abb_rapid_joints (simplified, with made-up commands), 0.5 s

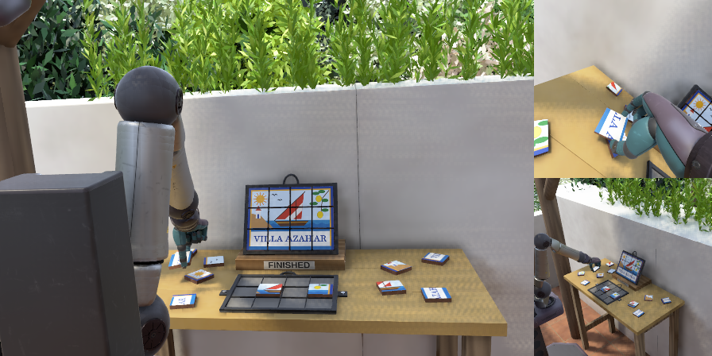R joints 33 12 40 121 54 0 -59, 532 73 66, 20 10 -97, 96 15 21, 32, tips 15 13 124, 15 76 125, 6 45 63, -10 42 56, -22 42 51. Torso joints 532. Base. Camera -634 -350 500, 96 17 -20, 16 -98 -6
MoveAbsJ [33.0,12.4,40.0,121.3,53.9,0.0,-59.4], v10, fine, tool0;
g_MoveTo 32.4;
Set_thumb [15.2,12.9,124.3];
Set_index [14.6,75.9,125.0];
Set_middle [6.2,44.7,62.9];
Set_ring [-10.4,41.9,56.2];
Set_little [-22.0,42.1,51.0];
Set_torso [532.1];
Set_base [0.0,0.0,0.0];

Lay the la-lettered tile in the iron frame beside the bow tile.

MoveAbsJ [67.7,16.6,68.2,123.0,57.8,7.6,-85.4], v300, fine, tool0;
g_MoveTo 17.1;
Set_thumb [16.3,36.3,120.4];
Set_index [17.1,55.0,120.4];
Set_middle [6.3,44.8,62.9];
Set_ring [-10.6,42.1,56.1];
Set_little [-21.6,42.1,50.8];
